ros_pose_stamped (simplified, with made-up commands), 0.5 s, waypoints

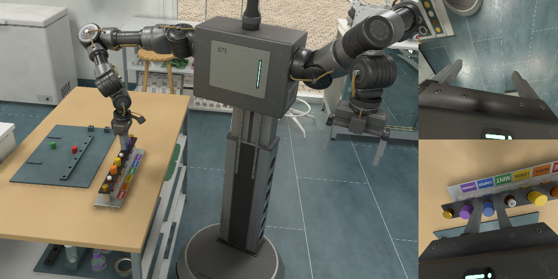R 237 -436 109, 0 0 -100, 92 39 0, 33. L 434 436 481, 0 0 -100, 0 100 0, 110. Base. Camera 1307 474 990, -77 -37 -52, -46 89 4
right_pose: {position: {x: 0.2368, y: -0.4356, z: 0.1091}, orientation: {x: -0.554, y: -0.833, z: -0.001, w: 0.000}}
right_gripper: {position: 0.0328}
left_pose: {position: {x: 0.4340, y: 0.4356, z: 0.4807}, orientation: {x: 0.000, y: 1.000, z: 0.000, w: 0.001}}
left_gripper: {position: 0.1100}
base: {forward: 0.0000, left: 0.0000, turn_left: 0.000}

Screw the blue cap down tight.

right_pose: {position: {x: 0.2385, y: -0.4355, z: 0.1089}, orientation: {x: -0.549, y: -0.836, z: -0.001, w: 0.000}}
right_gripper: {position: 0.0138}
left_pose: {position: {x: 0.4359, y: 0.4364, z: 0.4796}, orientation: {x: 0.000, y: 1.000, z: -0.001, w: 0.000}}
base: {forward: 0.0000, left: -0.0001, turn_left: 0.000}
